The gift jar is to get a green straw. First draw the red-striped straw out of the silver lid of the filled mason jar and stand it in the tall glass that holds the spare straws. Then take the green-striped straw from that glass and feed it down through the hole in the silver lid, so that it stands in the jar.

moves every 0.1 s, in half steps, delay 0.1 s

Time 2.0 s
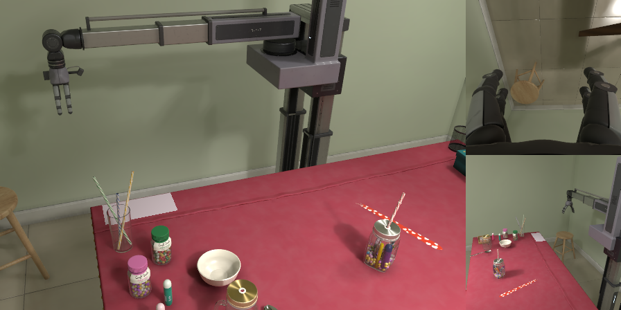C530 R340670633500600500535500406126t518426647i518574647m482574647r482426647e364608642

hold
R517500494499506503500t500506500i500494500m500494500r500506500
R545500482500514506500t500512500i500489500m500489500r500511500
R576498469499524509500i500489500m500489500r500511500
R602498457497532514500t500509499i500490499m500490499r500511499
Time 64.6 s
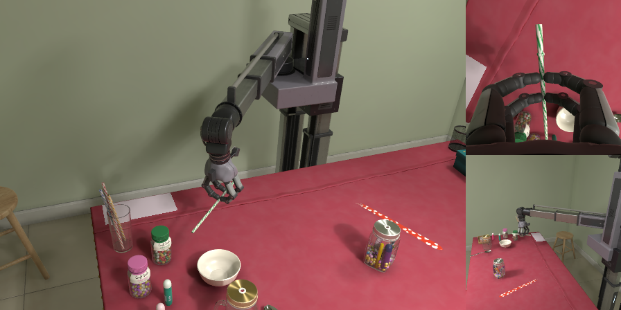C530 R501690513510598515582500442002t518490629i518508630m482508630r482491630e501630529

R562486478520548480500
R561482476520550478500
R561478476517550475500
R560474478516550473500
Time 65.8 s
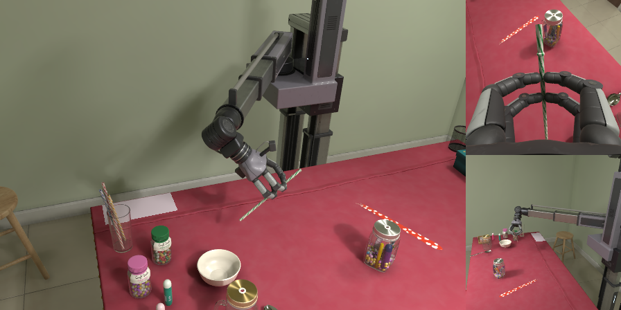C530 R542671498575566493490502401002t518490629i518508630m482508630r482491630e502630525

R568442476492546465500
R572438476490544465500
R574436476486542467500
R578436474485540469500
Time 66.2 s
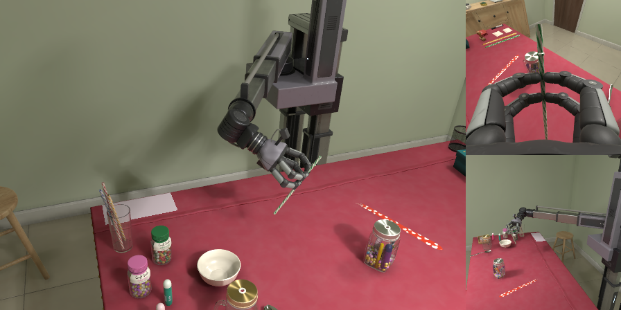C530 R557658492582545464459502409002t518490629i518508630m482509630r482491630e511630537

R580436474483540470500
R584436474482536473500
R582440475481532477500
R588444473480528480500
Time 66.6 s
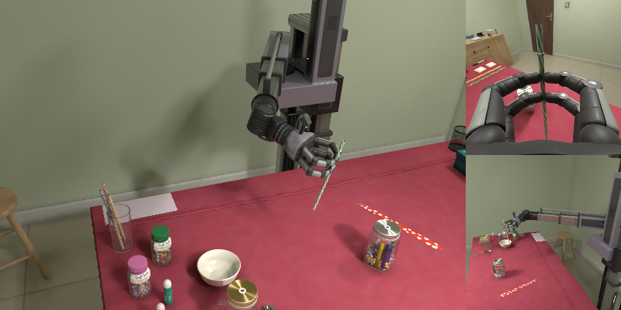C530 R574644485575523438436503423002t518490629i518508630m482509630r482491630e528630547

R590452472483520483500
R594460473486512486500
R594468473490508489500
R577480479494504494500
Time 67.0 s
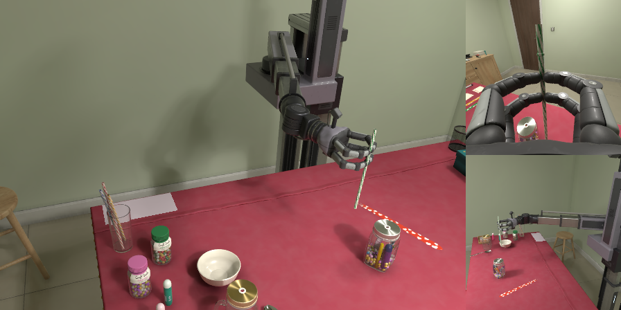C530 R593634479568507427427504432002t518490629i518508630m482509630r482491630e550630549

R555490487
R526496495497500499500
R508498499
hold
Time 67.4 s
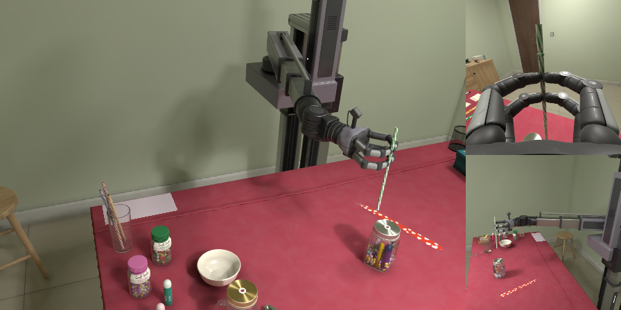C530 R603632477567503426426503433002t518490629i518508630m482509630r482491630e561630547

hold
R500506500
R500518500e499518498
R500534500e499534498
R500548500e499542498
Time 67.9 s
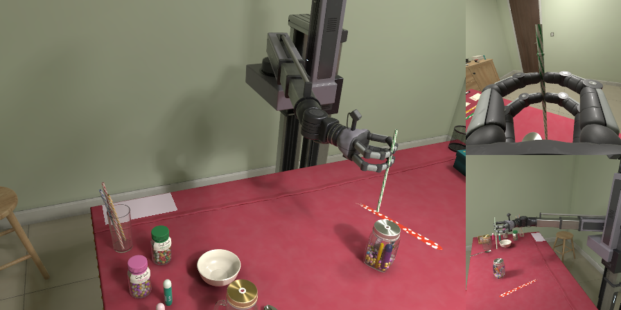C530 R603635477567503426426503433002t518490629i518508630m482509630r482491630e561632547

R500556500e499546498
R500554500e499546498
R500546500e499544498
R500532500e500536500
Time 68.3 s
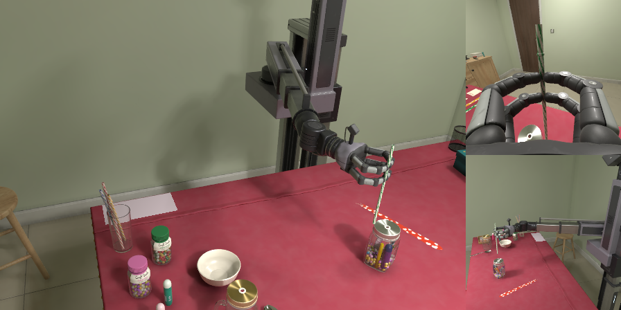C530 R603645477567504426426503433002t518490629i518508630m482509630r482491630e561641547

Re500518500
R500502500500500500500
hold
hold
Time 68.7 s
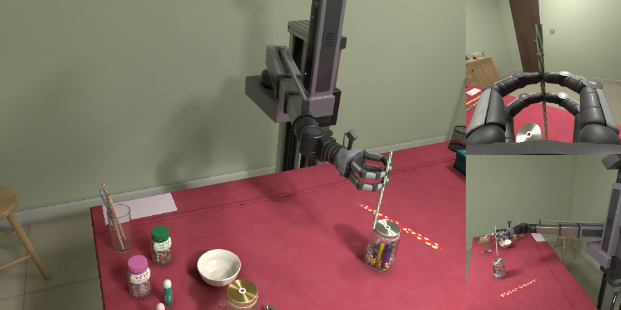C530 R603648477567503426426503433002t518490629i518508630m482509630r482491630e561646547

hold
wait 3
R523498511
R548498521
R561500527
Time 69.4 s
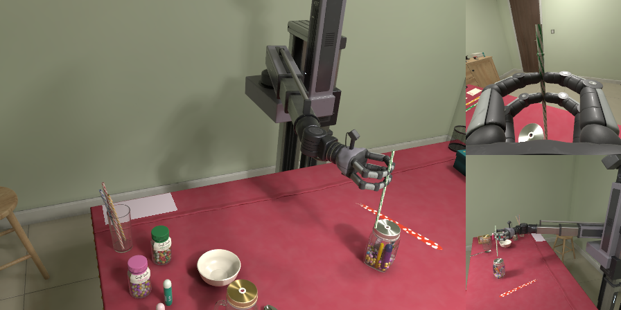C530 R607648478568503426426503432002t518490629i518508630m482509630r482491630e562646548

R553500524
R531500515
hold
hold
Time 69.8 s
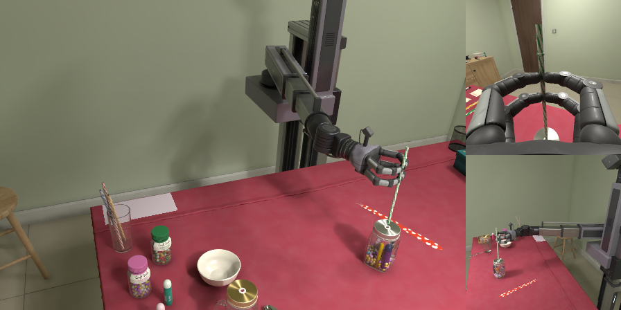C530 R615648482567503426426503433002t518490629i518508630m482509630r482491630e571646552

hold
R502498499
hold
hold
hold
R500500500
hold
R502500499
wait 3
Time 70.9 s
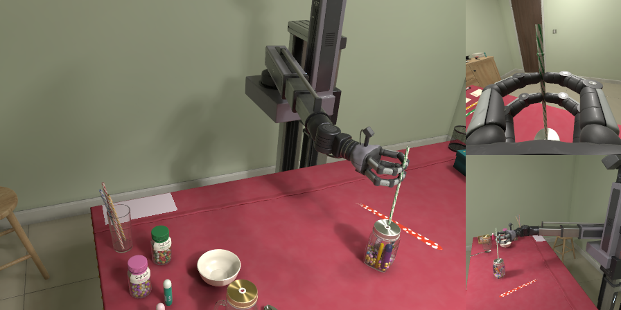C530 R616648482567503426426503433002t518490629i518508630m482509630r482491630e572646552

hold
hold
hold
R497500499
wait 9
R501500502
hold
hold
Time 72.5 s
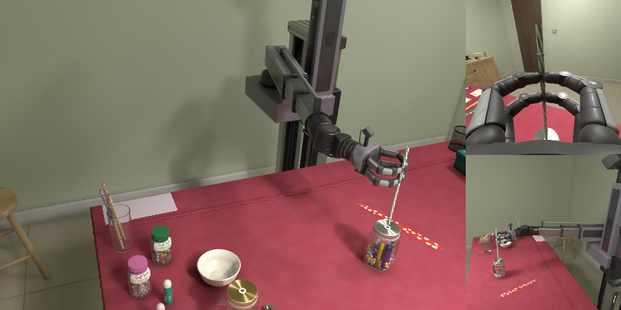C530 R616648482567503426426503433002t518490629i518508630m482509630r482491630e571646552

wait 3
R500502500
R500512500e500512500
R500522500e500524500
R500524500e500524500
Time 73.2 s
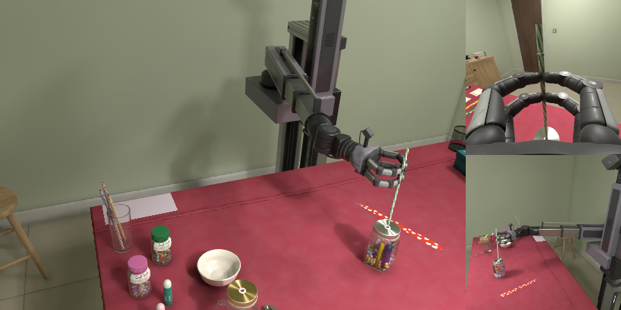C530 R616650482567504426426503433002t518490629i518508630m482509630r482491630e571647552

hold
hold
hold
Rt500503498i500496499m500493496
hold
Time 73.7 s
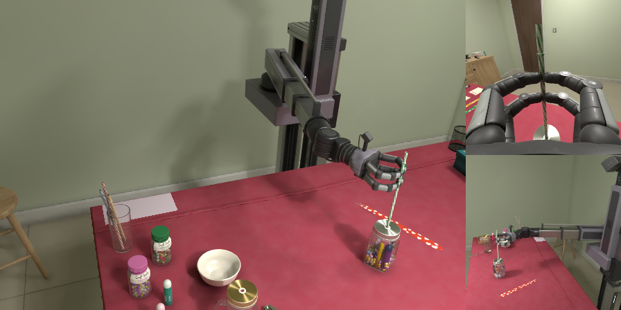C530 R616652482567503426426503433002t518490629i518508630m482509630r482491630e571650552

hold
R500504500
R500508500
R500508500
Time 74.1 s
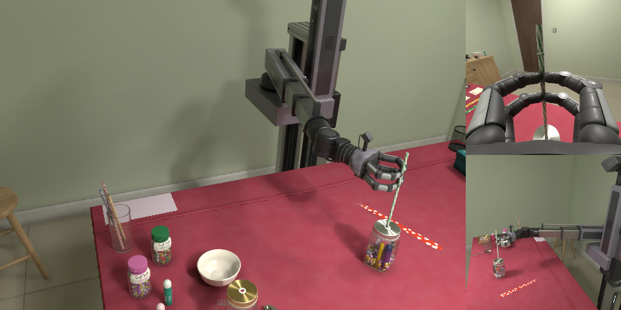C530 R616652482567503426426503433002t518490629i518508631m482509630r482491630e571650552

hold
hold
hold
R500508500t500502500i500495498r500508495e500508500
R500520500e500520500
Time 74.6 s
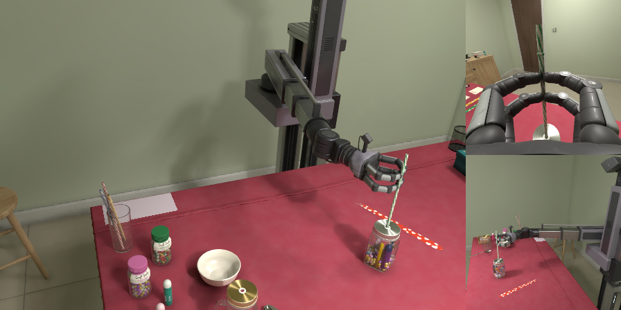C530 R616653482567504426426503433001t518490629i518508631m482509630r482491630e571651552

R500534500e500534500
R500548500e500540500
R500558500e500546500
R500556500e500546500
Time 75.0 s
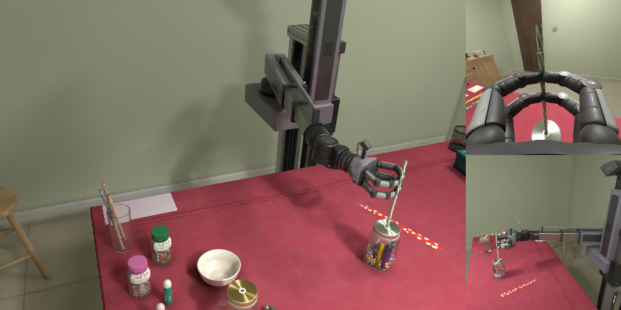C530 R616659482567504426426503433001t518490630i518507630m482509630r482491630e571657552

R498552501e498544501
R498552501e498546501
R500552500e500544500
R500554500e500544500
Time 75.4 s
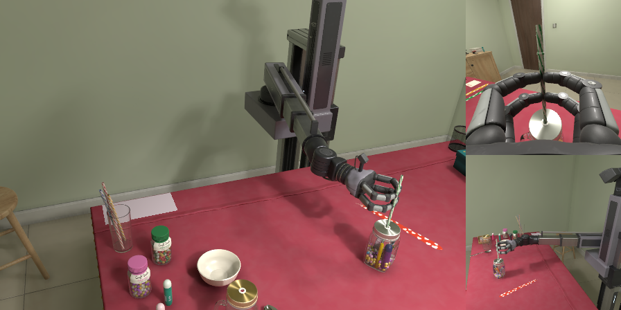C530 R616670482567505426426503433001t518490630i518507630m482509630r482491630e571667552

R500552500497500499500e500546500
R498546501e498544501
R498536501e498544501
R500520500e500526500
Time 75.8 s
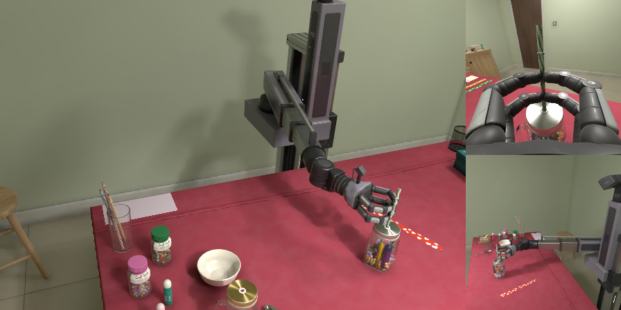C530 R615680482567505426426503433001t518490630i518507631m482508630r482491630e571677552

Rt500502498
hold
Ri500496497
hold
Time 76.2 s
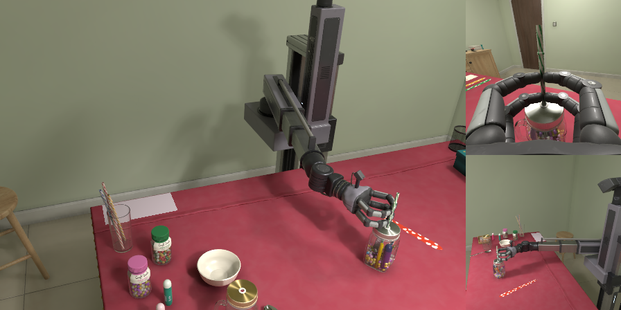C530 R615683482567503426426503433001t518490630i518507631m482508630r482491630e571680552

hold
Rt500501499i500498499m500497498r500504498
Rt500500501i500500501m500500501r500500501
Rt500499500i500501500m500501500r500499500
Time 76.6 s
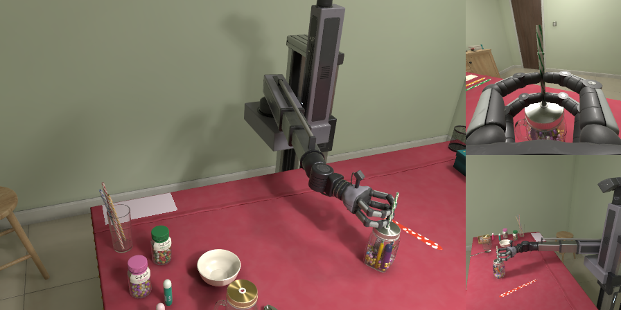C530 R615683482567504426426503433001t518490629i518508630m482509630r482491630e571680552

Rt500498500i500502500m500502500r500498500
Rt500497500i500503500m500503500r500497500
Rt500494500i500508500m500506500r500494500
Rt500489501i500513500m500511500r500489500
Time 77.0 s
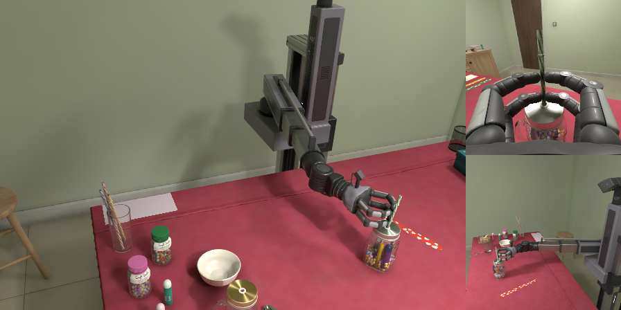C530 R616683482567504426426503433005t518488630i518509631m482510630r482490631e571680552

Rt500485501i500517500m500515500r500485500
Rt500483502i500518501m500518501r500482501
Rt500489501
Rt500494501i500508501
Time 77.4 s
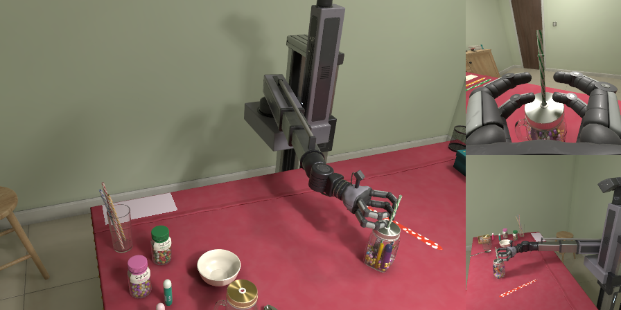C530 R615683482567503426426503433036t518473631i518525631m482524631r482476631e571680552

hold
hold
hold
hold
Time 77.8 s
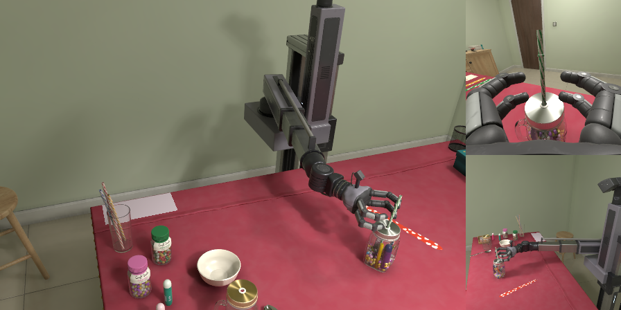C530 R615683482567504426426503433050t518467632i518533632m482532631r482468632e571680552

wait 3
R493500509
R481500519
R468500535
R457500547
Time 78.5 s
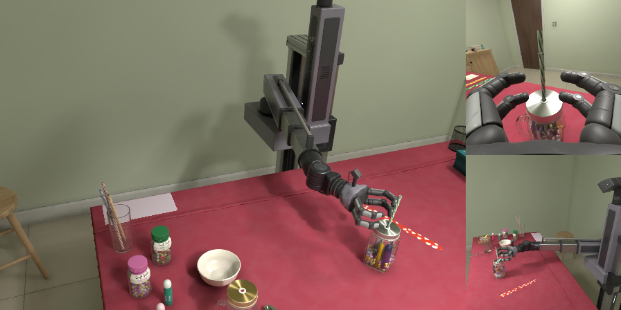C530 R613683485567504426426503433050t518467632i518533632m482532631r482468632e570680554

R451500554
R449500554
R457500547
R468500535
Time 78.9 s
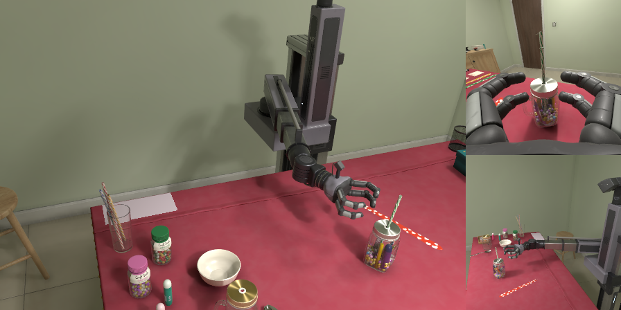C530 R603683496567504426426503433050t518467632i518533632m482532631r482468632e561680565

R483500519
R492500507
hold
hold
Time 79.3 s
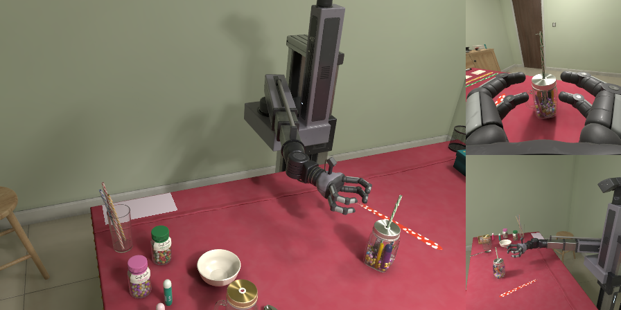C530 R599682500568503426426503433050t518467632i518533632m482532631r482468632e557680570

hold
Rt500498502i500502502m500503503r500497503
Rt500489510i500512510m500513510r500487510
Rt500477514i500527515m500527515r500473515
Rt500468512i500535512m500535512r500465512
Rt500473505i500524506m500524506r500476506
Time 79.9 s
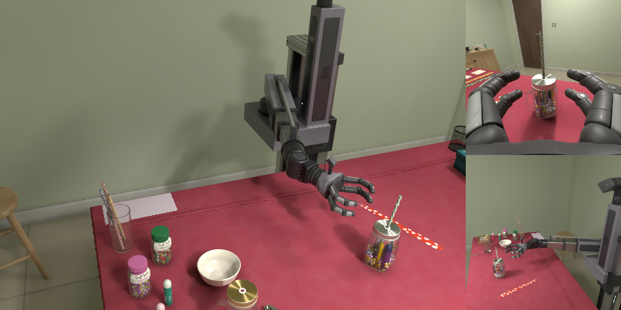C530 R599682499567503426426503433084t519451644i518551644m482551644r482449644e557680570

Rt500482500i500516500m500516500r500484500
Rt500491499
Rm500504500
hold
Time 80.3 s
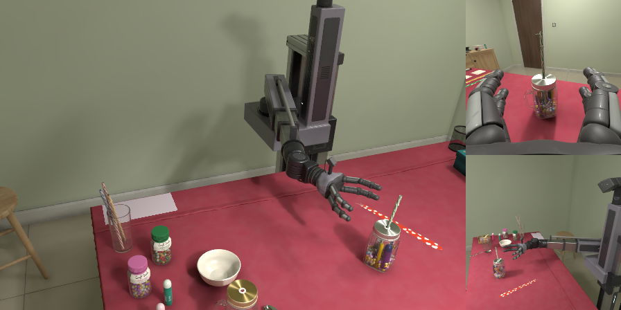C530 R599682499567503426426503433126t519427646i518573646m482573646r482427646e557680570

R500498500
R500490500e500490500
R500480500e500478500
R500468500e500468500
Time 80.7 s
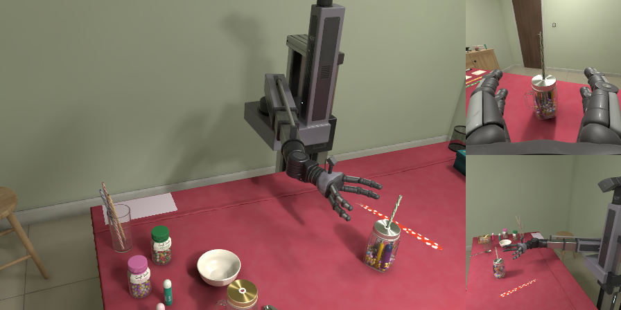C530 R599681499567503426426503433126t519426646i518574646m482574647r482426646e557680570

R500458500e500462500
R500448500e500456500
R500442500e500454500
R500444500e500454500
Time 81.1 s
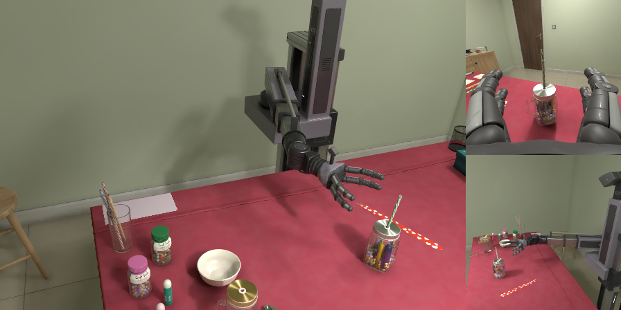C530 R599672499568503426426503433126t519426646i518574646m482574647r482426646e557672570

R500448500e500456500
R500448500e500456500
R500448500e500454500
R500452500e500456500
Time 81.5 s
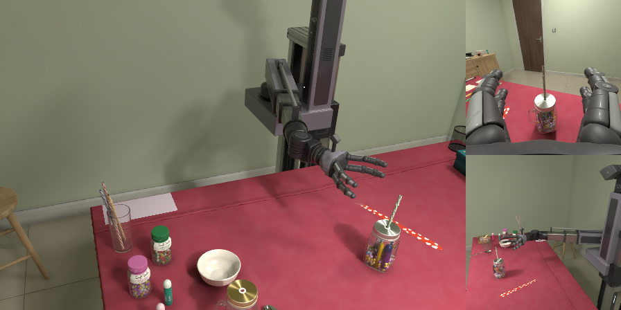C530 R599661499568502426426503433126t519426646i518574646m482574647r482426646e557661570

R500448500e500454500
R500448500e500454500
R500450500e500454500
R500450500e500456500
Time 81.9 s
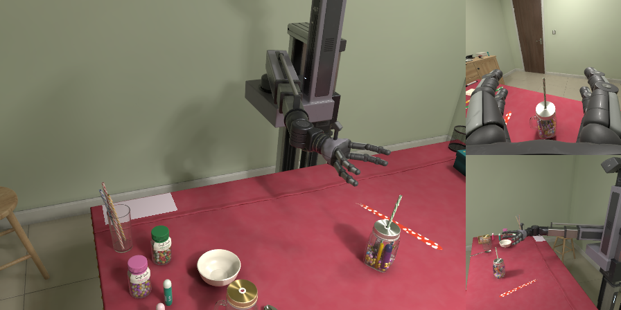C530 R599651499568502426426503433126t519426646i518574646m482574647r482426646e557651570

R500448500e500454500
R500450500e500456500
R500450500e500456500
R500450500e500456500
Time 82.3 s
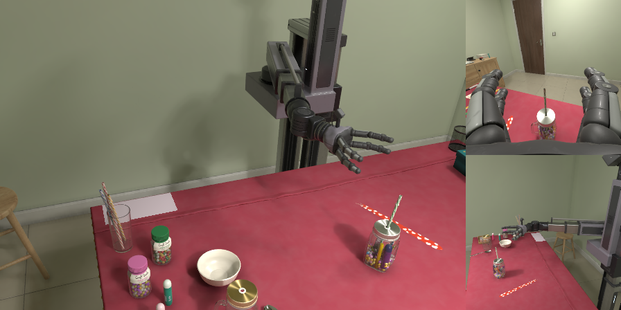C530 R599641499568502426426503433126t519426646i518574646m482574647r482426646e557641570

R500450500e500456500
R500456500e500456500
R500464500e500456500
R500478500e500472500
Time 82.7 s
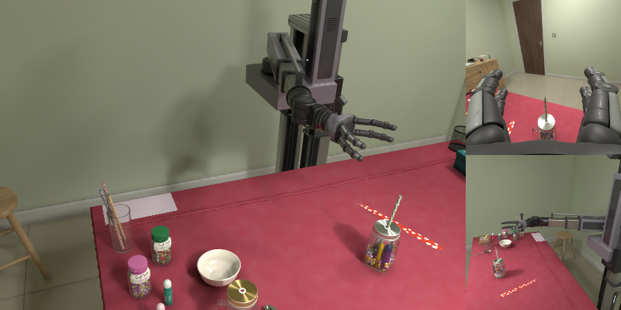C530 R599632499568503426426503433126t519426646i518574646m482574647r482426646e557631570

R500490500
hold
hold
R500500500
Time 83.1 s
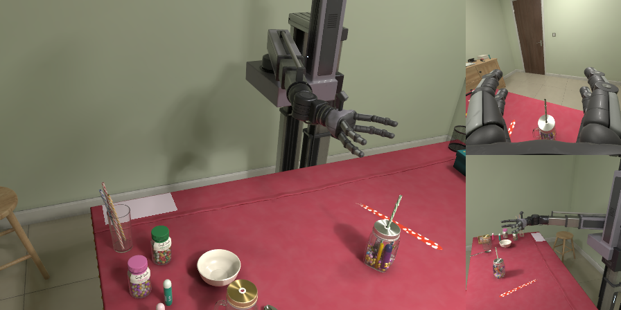C530 R599630499567503426426503433126t519426646i518574646m482574647r482426646e557628570

hold
R499502498t500503500i500497500m500498500r500503500
R488514490508500504500t500509500i500491500m500492500r500509500
R474532480517500507500t500513500i500487500m500488500r500513500
R455552469527502510500t500511500i500488500m500489499r500512500
R442566461534504511500t500508500i500488500m500490499r500512500
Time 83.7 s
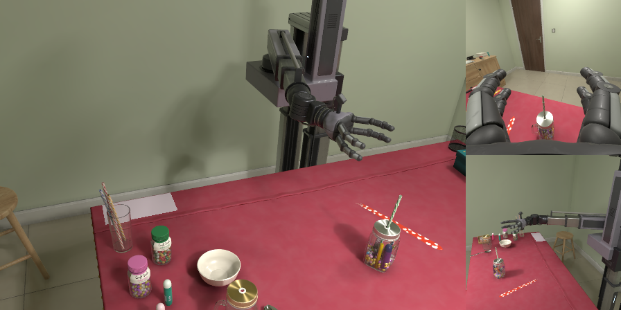C530 R597634497567509427426505433115t519434647i518566647m482566647r482435647e555628567

R430572459539508514500t500505500i500488500m500489500r500512500
R427574462539510514500t500504500i500488500m500488500r500512500
R425570467536512512500t500505500i500488500m500488500r500512500
R418570468536516512500t500507500i500488500m500488500r500512500
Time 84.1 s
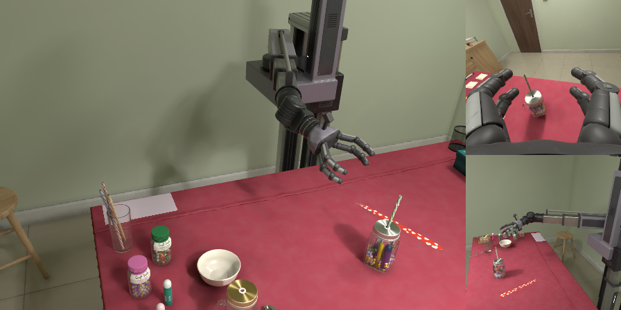C530 R583648489562533429422515439092t519443647i518551647m482553647r482449647e546628558

R417564470534518513500t500508500i500488500m500488500r500512500
R417558475533520514500t500509500i500488500m500488500r500512500
R413556478533524514500t500509500i500488500m500488500r500512500
R407554478533526514500t500509500i500488500m500488500r500512500
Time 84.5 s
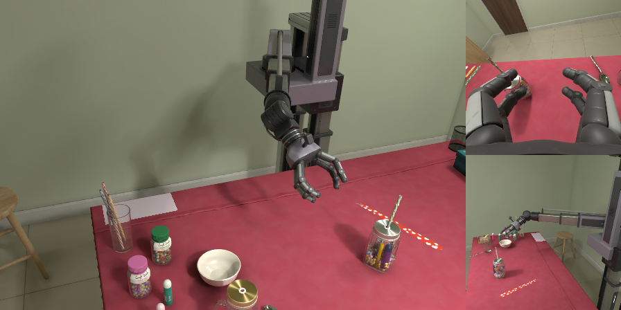C530 R565662483550556433414522454069t519452647i518538647m482539647r482463647e537628549

R405550479530528513500t500510500i500488500m500488500r500512500
R404546481528528513500t500512500i500488500m500488500r500512500
R403540484526530514500t500512500i500490500m500488500r500510500
R402536486524532515500t500512500i500495500m500495500r500505500
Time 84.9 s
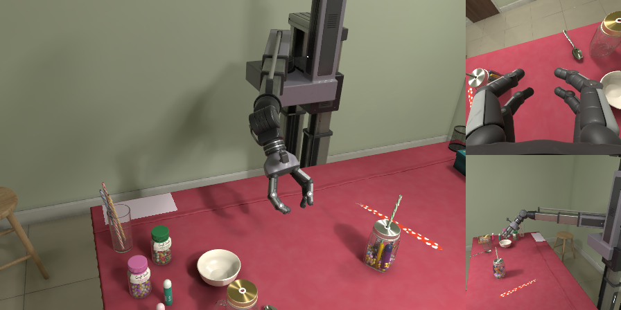C530 R544673479531573440405521477043t519464647i518524647m482525647r482476647e529628541

R398532488523534517500t500512500i500496500m500495500r500504500
R394528489523534517500t500504499i500498499m500498499
R397522492521536516500t500503499i500492498m500491498r500508498
R397518492517536517500t500504500i500499500m500499500r500501500
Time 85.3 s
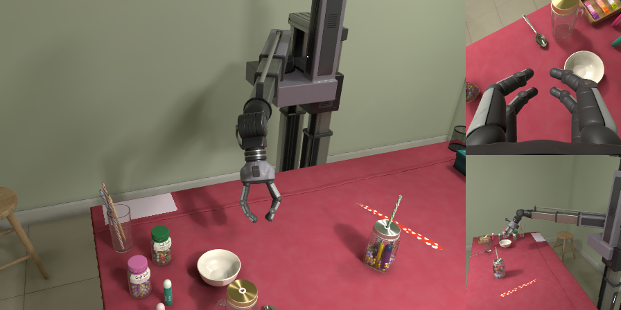C530 R522680477509585449401512503023t519478647i518518647m482518647r482482647e521628533

R396512495513538519500t500503500i500498500m500498500r500503499
R394508495513538519500t500506499i500495498m500495498r500506498
R393502498511540519500t500502500i500502500m500502500r500497500
R395496497510540522500t500502500i500499500m500498500r500501500
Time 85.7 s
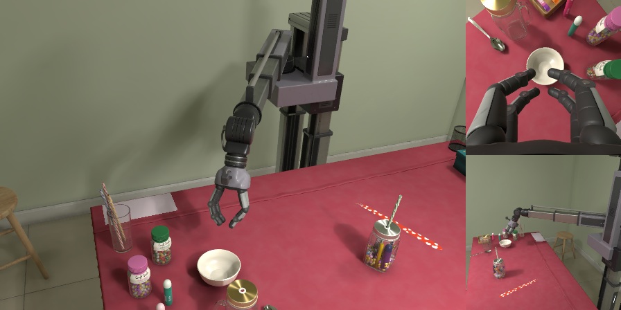C530 R499683476485590459405498531017t519481646i518514646m482514646r482487646e513628525

R396490499506540523500t500500501i500505502m500504502r500495502
R396486501504540524500r500497501
R394480502502540525500
R396474501501540525500
